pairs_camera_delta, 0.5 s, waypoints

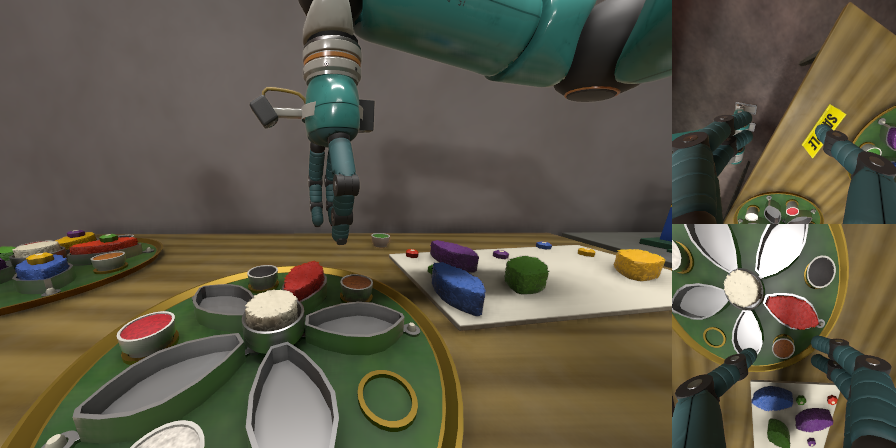R -5 -4 269, 0 97 23, -23 -23 95, 60, tips 0 -39 145, 12 38 147, -12 38 147. L -481 18 -6, 0 97 23, -43 -21 88, 70, tips 0 44 145, 12 -43 146, -12 -43 147. Base. Camera 170, 0 -97 -23

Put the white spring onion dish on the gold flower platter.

R: position x=-1 y=+0 z=+0 rotation rx=+0.2 ry=-0.1 rz=+0.1 grip=+1 thumb thumb_x=+0 thumb_y=+0 thumb_z=+0 index index_x=+0 index_y=+0 index_z=+0 middle middle_x=+0 middle_y=+0 middle_z=+0 | L: position x=-1 y=+1 z=+1 rotation rx=+0.9 ry=+0.0 rz=+0.2 grip=+1 thumb thumb_x=+0 thumb_y=+0 thumb_z=+0 middle middle_x=+0 middle_y=-1 middle_z=+0 | base forward=-17 left=-2 turn_left=-3.1
